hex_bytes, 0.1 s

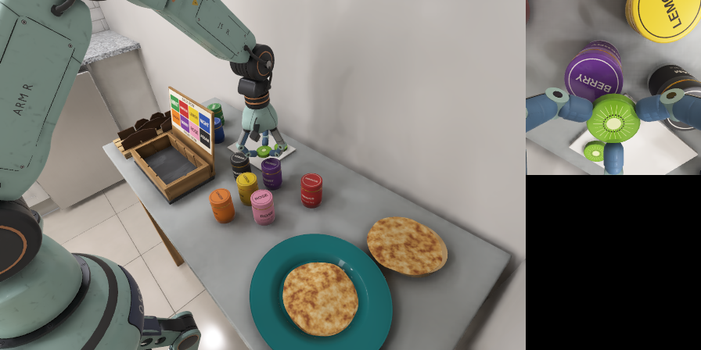R -44 467 625, 1 100 1, -80 0 59, 40, tips 0 -27 133, 25 15 133, -24 14 132. Base. Camera 565, -7 66 75, 99 10 0

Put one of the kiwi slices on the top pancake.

8CE716800800800800BC6800800800800800800800800800800800800
